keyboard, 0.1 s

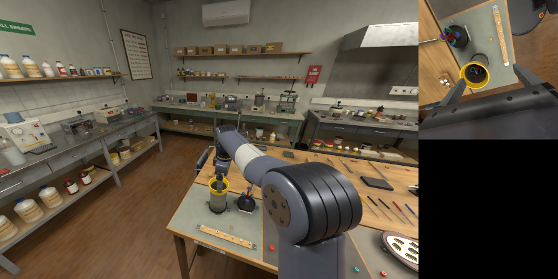R 62 443 470, 0 100 0, -32 0 -95, 110. Base. Camera 709, 0 46 89, 100 0 0

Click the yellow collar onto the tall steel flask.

esc
